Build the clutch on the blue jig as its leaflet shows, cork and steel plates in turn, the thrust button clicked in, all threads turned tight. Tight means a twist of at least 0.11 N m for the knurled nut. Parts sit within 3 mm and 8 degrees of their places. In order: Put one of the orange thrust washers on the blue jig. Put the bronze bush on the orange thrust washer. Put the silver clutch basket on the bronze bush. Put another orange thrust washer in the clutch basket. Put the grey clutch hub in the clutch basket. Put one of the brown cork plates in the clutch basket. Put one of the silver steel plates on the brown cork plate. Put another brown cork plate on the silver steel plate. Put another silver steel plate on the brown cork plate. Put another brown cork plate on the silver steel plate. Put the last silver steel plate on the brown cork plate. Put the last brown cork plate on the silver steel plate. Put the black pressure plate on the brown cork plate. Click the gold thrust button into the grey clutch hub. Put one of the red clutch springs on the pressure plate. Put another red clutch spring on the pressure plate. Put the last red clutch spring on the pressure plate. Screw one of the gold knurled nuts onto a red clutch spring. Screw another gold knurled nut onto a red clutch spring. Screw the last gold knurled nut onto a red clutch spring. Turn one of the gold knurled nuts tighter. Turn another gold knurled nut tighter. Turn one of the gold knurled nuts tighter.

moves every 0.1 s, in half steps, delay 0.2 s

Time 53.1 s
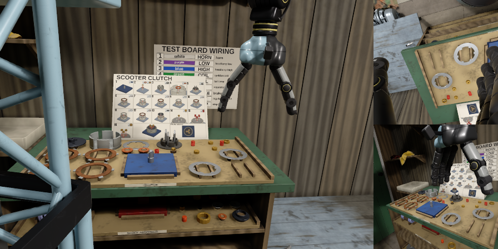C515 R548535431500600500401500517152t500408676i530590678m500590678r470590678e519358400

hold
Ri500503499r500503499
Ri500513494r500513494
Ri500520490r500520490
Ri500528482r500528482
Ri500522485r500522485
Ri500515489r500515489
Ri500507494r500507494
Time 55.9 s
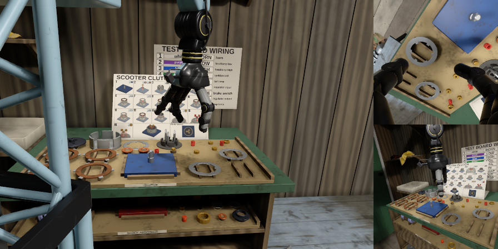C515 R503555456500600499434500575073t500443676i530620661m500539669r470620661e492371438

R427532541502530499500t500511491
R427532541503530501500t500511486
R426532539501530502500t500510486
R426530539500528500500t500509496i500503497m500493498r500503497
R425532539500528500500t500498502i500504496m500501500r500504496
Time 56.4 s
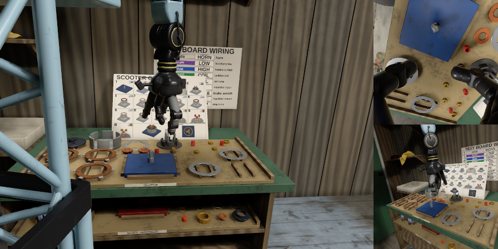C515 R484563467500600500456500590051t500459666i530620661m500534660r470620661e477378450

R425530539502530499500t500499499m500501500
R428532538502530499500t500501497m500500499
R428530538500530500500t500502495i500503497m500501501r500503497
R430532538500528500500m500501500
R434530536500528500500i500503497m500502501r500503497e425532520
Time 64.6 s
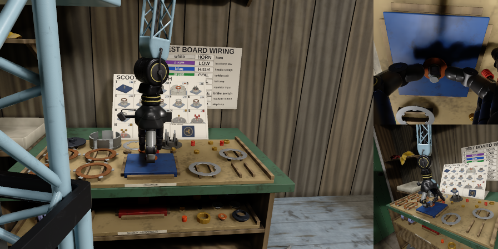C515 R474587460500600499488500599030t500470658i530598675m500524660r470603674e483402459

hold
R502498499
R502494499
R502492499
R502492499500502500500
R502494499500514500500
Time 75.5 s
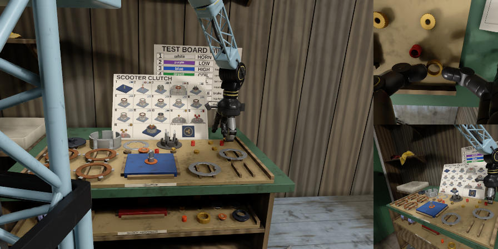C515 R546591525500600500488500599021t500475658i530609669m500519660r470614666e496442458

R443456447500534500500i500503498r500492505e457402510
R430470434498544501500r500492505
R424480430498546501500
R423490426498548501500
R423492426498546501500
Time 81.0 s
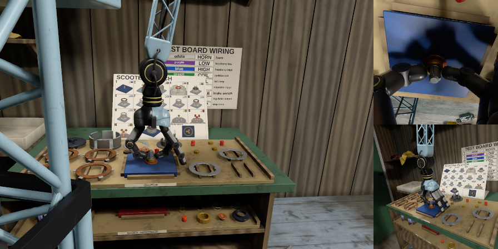C515 R475588459499600499598501520021t500475658i530605672m500520660r470599675e492404455

R494480506t500494500i500512492m500508500r500514491
R485478513499498498500t500491500i500509493m500511500r500515490
R477480520499494498500t500489503i500512490m500512502r500516489
R466482526500492500500t500488508i500511491m500512507r500512491
R461480534500490500500t500488513i500510492m500512512r500508493
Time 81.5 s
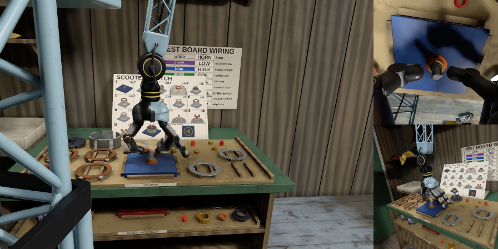C515 R473583461500600499598500521038t500468658i530613667m500529660r470613666e488399456

R456482538500488500500t500489515m500510514r500504497
R449484544500488500500t500490510i500502498m500508510r500503497
R450484546500486500500t500490506m500510507
R450484546500486500500t500490502m500511503r500502498
R447486545499486498500t500489500m500512501
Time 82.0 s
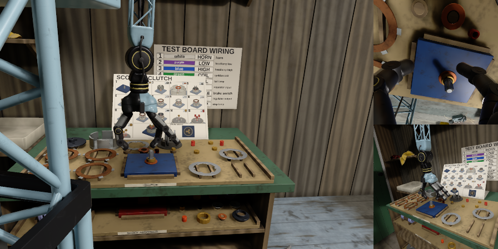C515 R463579471500600500595500530072t500451675i530624658m500546676r470623658e467394461

R447488545499488498500t500489499m500512500
R445488545502486499500t500488499m500512500
R449486544502486499500t500487500m500512500
R450486546500486500500t500487500m500512500
R448486546500488500500t500489500m500510500
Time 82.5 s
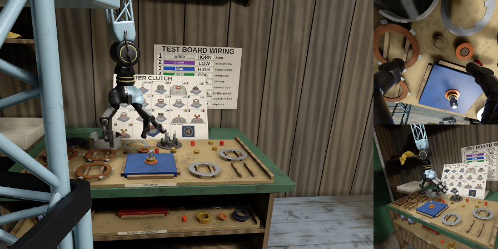C515 R449576482500600500591500542107t500434676i530624657m500564678r470625657e437393464

R445488545500488500500
R451488543502486499500t500497500
R451488543502486499500
R452490541500488500500e430512487
R457492537500490500500e437514489
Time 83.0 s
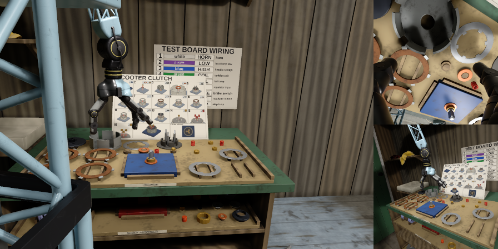C515 R437572494500600500585500552130t500422676i530624657m500576678r470625657e416394462

R464496533500492500500e455512492
R471498526502492499500
R479504519
R485508511
R494508506500500500500
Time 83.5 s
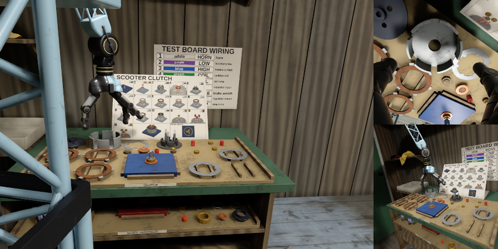C515 R427571503500600500581500559130t500422676i530624657m500576678r470625657e403397460

R497506503
hold
hold
hold
hold
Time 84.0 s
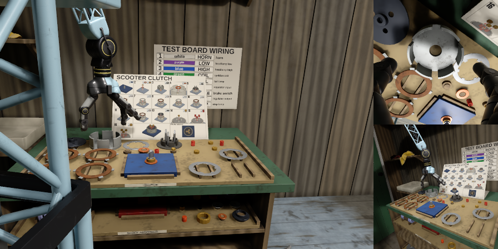C515 R426572504500600500580500559130t500422676i530624657m500576678r470625657e401399460

Rt500497500m500503500
Rt500493501m500507500
Rt500492501m500512500
Rt500492501m500512500
hold
Rt500494499
hold
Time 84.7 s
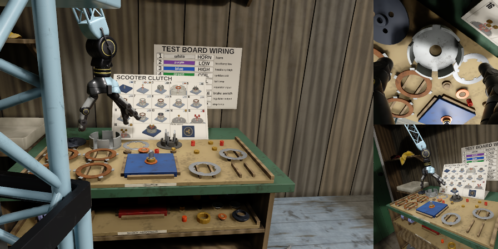C515 R426572504500600500580500559151t500414677i530624657m500588678r470625657e401399460

hold
R500504500t500501500m500498500
R500508500t500505500m500494500
R500514500t500509500m500491500
R500518500t500510499m500490499
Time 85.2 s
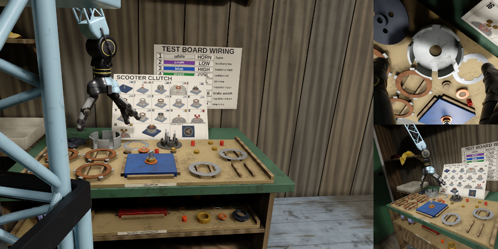C515 R426573504500600500580500559152t500408676i530624657m500590678r470625657e401399460

R502522499t500505500m500499500
R502522499500498500500t500502501i500497502m500496501r500497503
R500522500t500497500i500501500m500499500r500501500
R500522500t500501499m500497499
R500524500t500504499m500498499r500501499
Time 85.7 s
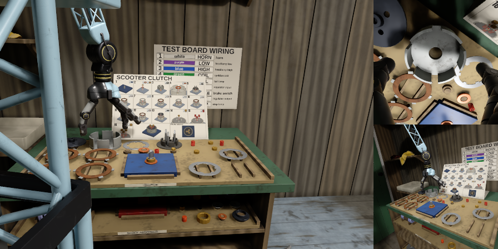C515 R426577504500600500580500560140t500418676i530624658m500581679r470624657e402403462

R500522500m500498499
R501518502t500502501i500499501m500496501r500499500
R500514500t500499500i500500501m500499500r500501499
R500510500t500499500m500499500
R499508498t500503501i500497502m500494501r500502498
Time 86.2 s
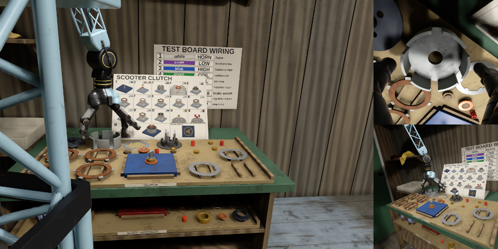C515 R426583505500600500580500560132t500421676i530625657m500576678r470623659e403407463

Rt500501500i500499500m500501500r500503497
Rt500502500i500502498r500504496
Ri500503497
Ri500503497
Rt500501499i500504496m500500499r500504497
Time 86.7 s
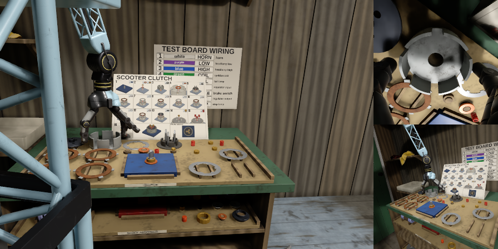C515 R426585504500600500580500560130t500421676i530620661m500575679r470621661e403409464

Rt500504500m500496500
Rt500505500
Rt500504500m500495500
Rm500496500
Rt500502500m500496500
Rt500502500m500495500
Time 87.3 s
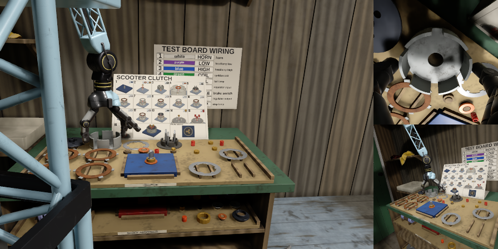C515 R426585504500600500580500560121t500427676i530620661m500571678r470625657e403409464

Rt500503500m500495500
Rt500503500m500500499
Rt500501500m500501500
Rt500502500i500504496m500493501r500499501
Rt500506501i500501499m500486502r500493506
R501498502t500510501i500496503m500482501
R500488500i500494505r500493506
R503474497t500511501i500494504m500483500r500492506
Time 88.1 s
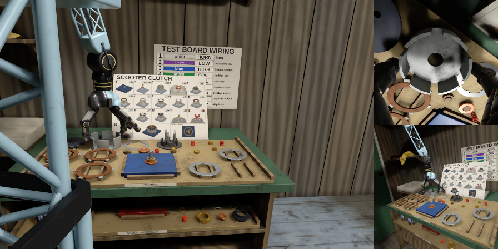C515 R426585504500600500580500560114t500429676i530618663m500566678r470622660e403409464

R515458487i500496503m500484500r500492506
R528452476500502500500i500497502r500492506
R548452459i500495503r500492505
R564460445500504500500i500497502r500492505
R576468435i500497502r500495503
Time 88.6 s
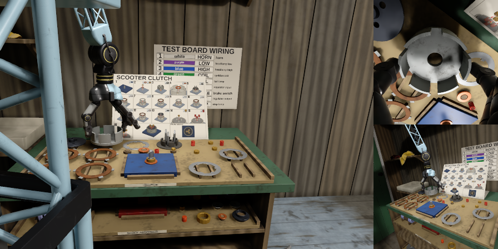C515 R429577501500600500580499560112t500429676i530610669m500565678r470611668e406402463

R579476432498504501500i500497502r500495503
R578480430i500498501r500496502
R578482430498504501500
R578482430
R579484432498504501500i500498501r500497501
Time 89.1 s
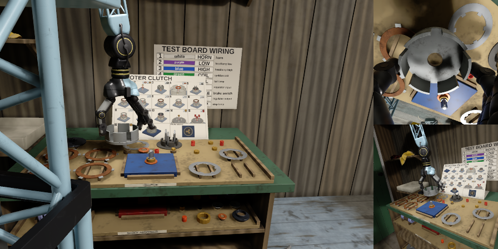C515 R448570484500600500582499558112t500430676i530605672m500565678r470601674e429389462

R575486433
R573486434500504500500i500497501r500497501
R567486440i500497501r500496502
R558490447
R541496464498502501500i500496502
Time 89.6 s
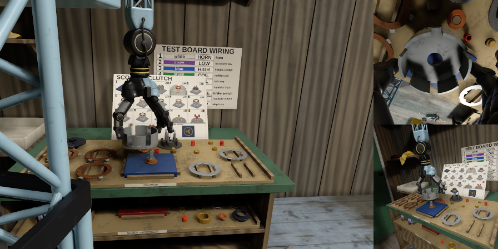C515 R467567467501600501584499555113t500430676i530602673m500566678r470597675e461382457

R525502475i500495502r500499500
R515504487e531506492
R508502493e523504493
Ri500498501e508502498
Re498500501
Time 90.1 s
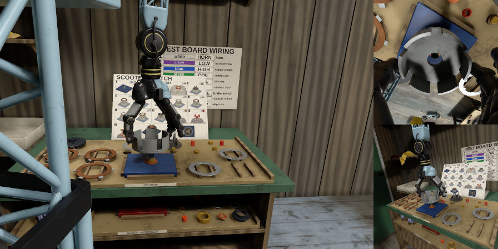C515 R475567460500600500584500554113t500430676i530596676m500566678r470594676e478382452

Re498500501
Re497500499
Re497500499
Re498500501
Re498500501
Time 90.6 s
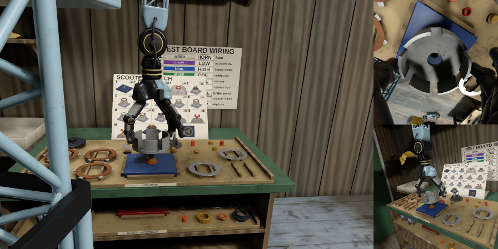C515 R475567460500600500584500554113t500429676i530594676m500565678r470594676e480382451

Re498500501
R499502498e500504500
R497504499e501508502
R498508501e503510503
R501508502502500499500e505510503
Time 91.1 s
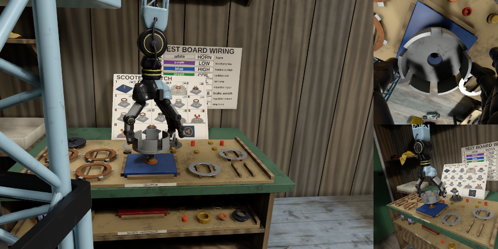C515 R475568459500600500584500554113t500429676i530594676m500565678r470594676e480382452

R500510500e507512502
R499508498e509512501
R500508500e509512501
R500508500e507512502
R500510500e507512502
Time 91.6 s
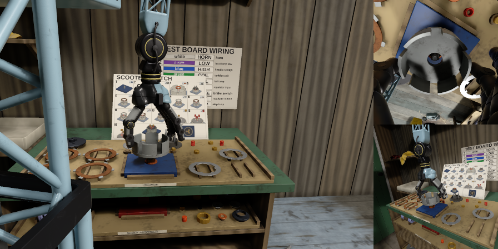C515 R475570459501600501584499554113t500429676i530594676m500565678r470594676e481385452

R500508500e507512502
R500508500e507512502
R500508500e507512502
R499510498e507512502
R499508498e507512502
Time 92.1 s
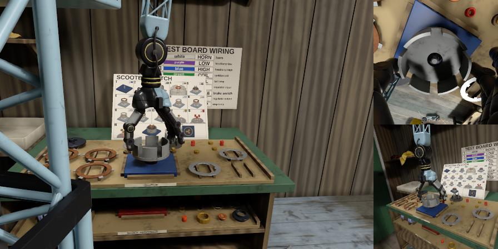C515 R475574460501600501584499554113t500429676i530594676m500565678r470594676e483388453

R499508498e509512501
R500508500e509512501
R500510500e507514502
R501508502e505512503
R500508500e505512503
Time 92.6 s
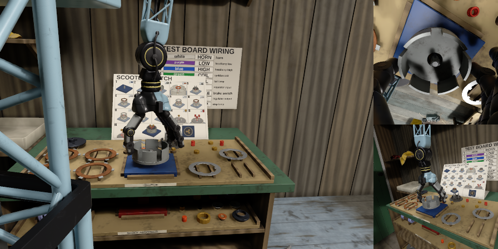C515 R475577459501600500584499554113t500429676i530594676m500565678r470594676e485391454

R502508499e506512500
R501506497e504508501
Re502504499
hold
hold
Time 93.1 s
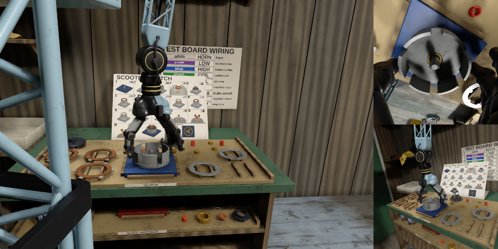C515 R475579459501600501584499554113t500429676i530594676m500565678r470594676e486394454

R500496500t500510501m500487500
Rt500504500m500495500
Rt500499500m500501500
R500494500
R500484500t500499500
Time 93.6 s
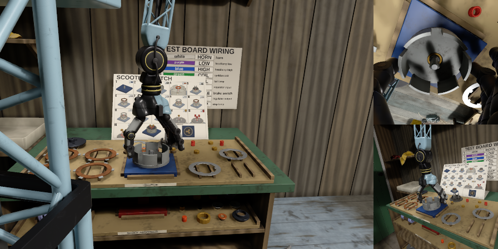C515 R475579459501600501584499554114t500429676i530594676m500566678r470594676e486394454

R500476500t500499500m500501500
R500472500t500498500m500502500
R500470500t500497501m500503500
R499472498t500495500i500514493m500506500r500514493
R497476499t500495500i500517491m500507500r500517491
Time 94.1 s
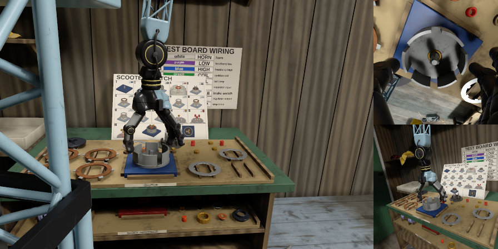C515 R475574460501600501584499554118t500427676i530594676m500568678r470594676e485390453

R500486500i500517490r500517490
Ri500515489r500516489
Ri500514489r500514490
Rt500501500i500511491r500510492
R499500503500498500500t500497500i500507494m500499500r500506495
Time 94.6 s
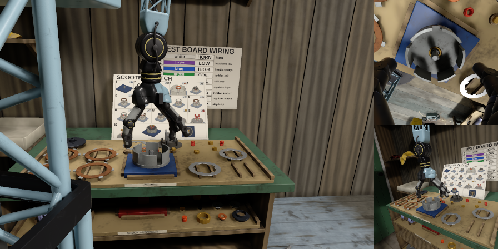C515 R475570459501600501584499554131t500421676i530615664m500575678r470616664e482385452

R496500508500486500500t500501500m500495500
R494500515500472500500t500504500m500492500
R491498524500458500500t500509500m500490500
R489498531499448498500t500511500m500489500
R488498533499442498500t500509499m500489500
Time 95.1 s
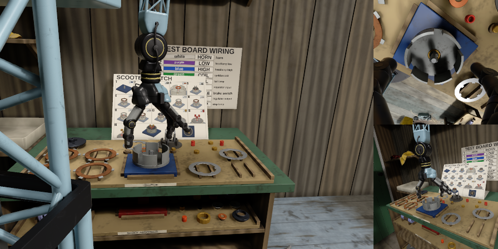C515 R474570462500600501576499565124t500423676i530624657m500570678r470625657e479385453

R486498534500442500500t500507499m500488500
R487498532500442500500t500507500m500488500
R490500533500442500500t500507500m500488500
R488500533500442500500t500509500m500488500
R488500533500442500500t500510500m500488500
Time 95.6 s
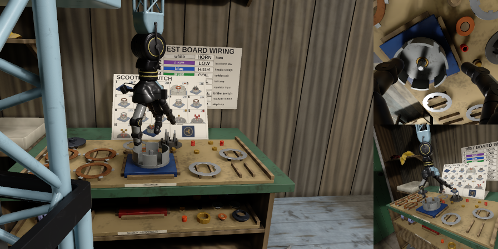C515 R471570470500600501534499594095t500434676i530625657m500553678r470625657e468385457

R488500533500442500500t500510500m500488500
R488502533499442498500t500509500m500495500
R488502533499442498500t500509500m500495500
R488504533500440500500t500510500m500496500
R490506533500442500500t500511500e485510507
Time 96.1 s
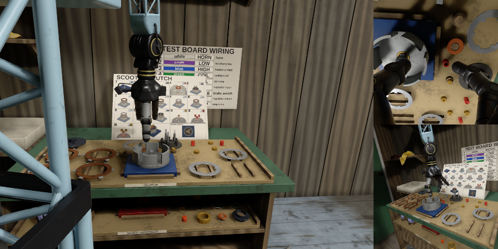C515 R468570479500600500482500598068t500447676i530625657m500538678r470625657e461386459

R489508531500442500500t500512500m500498500
R487512532500442500500t500502499i500499501m500496499
R488516529500444500500t500504499i500497503m500492498r500497502
R493524523500458500500t500502500i500500501m500501500r500499500
R494528515502476499500t500502500m500501500
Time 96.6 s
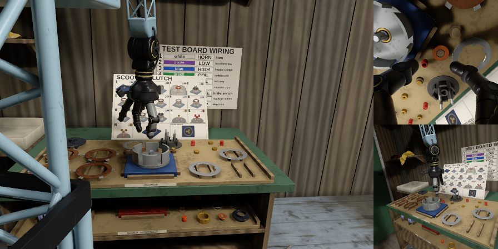C515 R465572487500600500435500576051t500459676i530624657m500533678r470625657e458389461

R496524508502490499500t500505499i500498502m500497499r500499501
R499516503t500503500i500500499m500502500r500502499
R501510502i500501499m500503501
hold
R500502500
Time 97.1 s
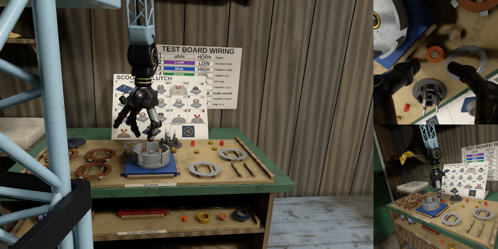C515 R464578490500600500423500564044t500462675i530623659m500530677r470623658e458395463

hold
hold
R502516499501500502500
R502532499
R501546497501500504500
R500548500503500503500
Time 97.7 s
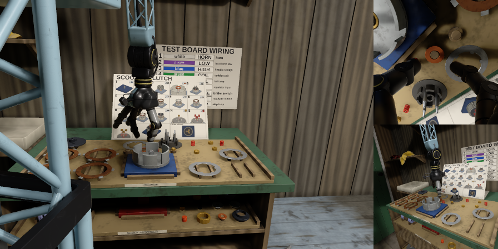C515 R464579490500600501424500565048t500463676i530625657m500534678r470625657e459397464

R502542499
R500530500
R499516498
hold
R500504500
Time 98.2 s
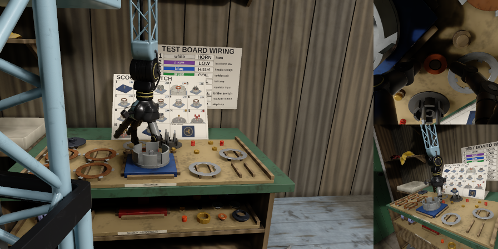C515 R465590490498600502424498565048t500463676i530625657m500534678r470625657e463407466

R500504500
Rt500501500m500499500
Rt500504500m500495500
hold
hold
Rt500505500m500495500
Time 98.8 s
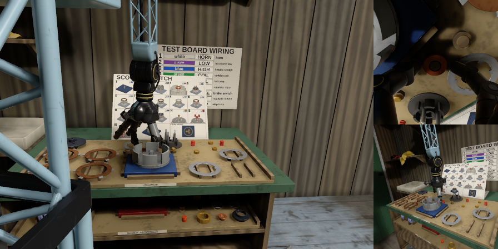C515 R465590490498600502424497565047t500463676i530625657m500534678r470625657e463407466

R498504501501500502500m500495500
hold
Rt500505500m500501500
Rt500505500
hold
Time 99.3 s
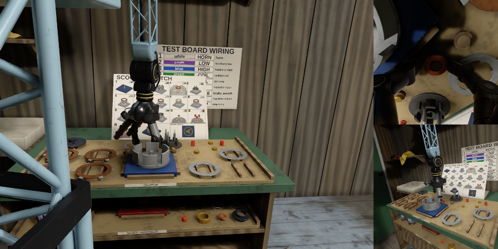C515 R465590489498600501424498565039t500465676i530625657m500528678r470625657e463407466

Rt500506500
hold
Rt500506500
Rt500507499
hold
Rt500507499
hold
hold
Rt500507499
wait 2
Rt500507499
hold
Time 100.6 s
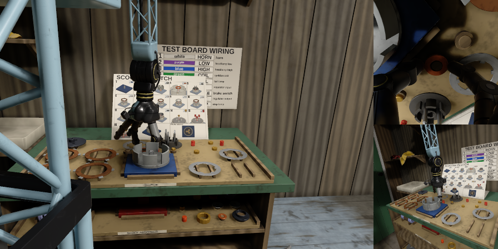C515 R465590489499600501424498565038t500469677i530625657m500530678r470625657e463407466

hold
Rt500507499
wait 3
Rt500507499
hold
hold
Rt500503499m500497499
Rt500506498i500496503m500493498r500498502
Rt500509497i500493506m500488497r500494505
Rt500510497i500493506m500488497r500491508
R497502503i500492506r500492507
R497500503i500492506r500492506
R499490503i500492506r500492506
R498476501i500492505r500494504
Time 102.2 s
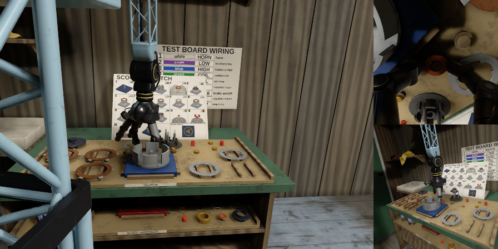C515 R465590489498600501424498565034t500470676i530617663m500528678r470618663e463407466

R499456498i500492505r500498501
R501440491i500492505
R510428478500506500500i500492505r500502499
R515424462500514500500i500492504
R523436436500520500500
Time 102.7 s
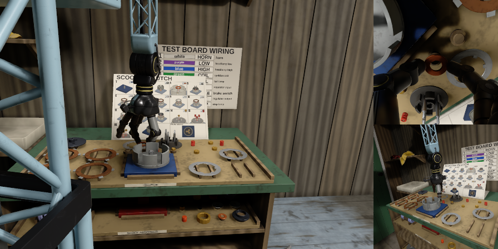C515 R465582489498600502424497565034t500471676i530605671m500528678r470604673e464399464

R528456417498524501500
R533478407498526501500i500496501
R533496409498524501500
R529514421498520501500
R520528439498518501500
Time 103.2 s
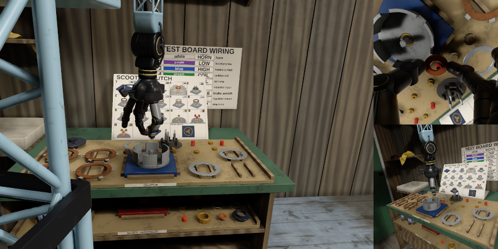C515 R470568473498600503436497577034t500471676i530597675m500528678r470607671e470384456

R512532465
R503530484
R501520497
hold
R500502500
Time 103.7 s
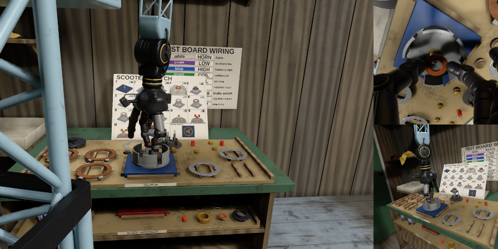C515 R475574459498600502446497584034t500471676i530594676m500528678r470607671e479389455

hold
hold
R499502498503500501500
R503506495508500504500
R503508495508500506500
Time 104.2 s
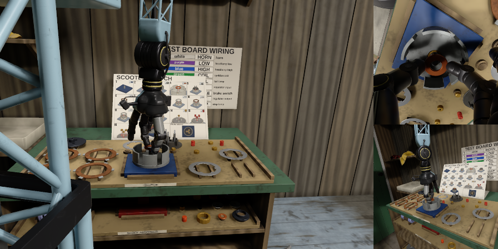C515 R475576459498600502446497584034t500471676i530594676m500528678r470607671e479390455

R505508496
R501510502
R499510503
R500510500
R501510497e513512500
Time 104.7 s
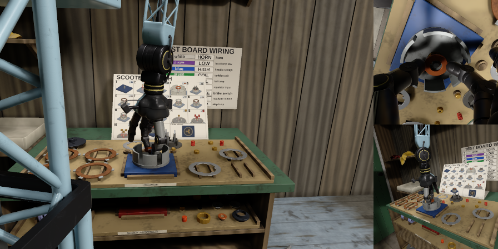C515 R475578459496600506446492584034t500471676i530594676m500528678r470607671e487393453

R501508497e514510498
Re508504498
hold
hold
hold
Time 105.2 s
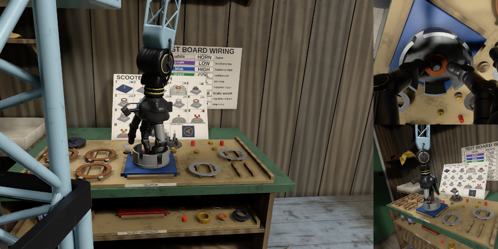C515 R475580459496600506446492584033t500471676i530594676m500528678r470607671e489395453

Rt500504499m500494499
Rt500501500m500499500r500501500
Rt500499500m500501500
Rt500499500
Rt500499500m500500499
Rt500498500i500502499m500501500
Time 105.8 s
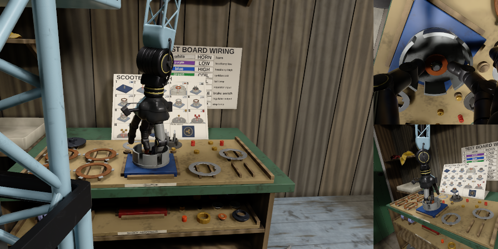C515 R475580459495600506446492584036t500470676i530594676m500530678r470607671e489395453

Rt500494500i500516492m500505500r500509494
Rt500491500i500520489m500509500r500513490
Rt500488500i500517490m500511500
Rt500488500i500516489m500512500
Rt500487500m500511500r500504497
